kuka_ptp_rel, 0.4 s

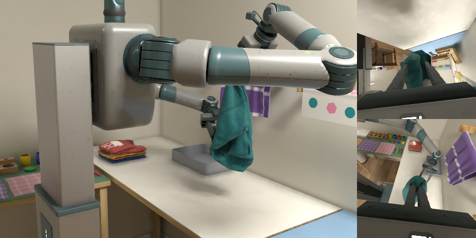R joints 84 44 -60 121 108 -75 -12, 499 -59 500, 0 65 -76, 100 0 0, 8. L joints 65 40 -86 81 143 -66 83, 557 75 225, -35 -85 -40, 92 -39 0, 60. Torso joints 818. Base. Camera -462 -1117 631, 54 81 -20, 83 -56 1

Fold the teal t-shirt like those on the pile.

R: GRIP(6.1)
L: PTP_REL {A1 -0.96, A2 -0.49, A3 -0.23, A4 1.95, A5 -1.04, A6 2.46, A7 0.83}
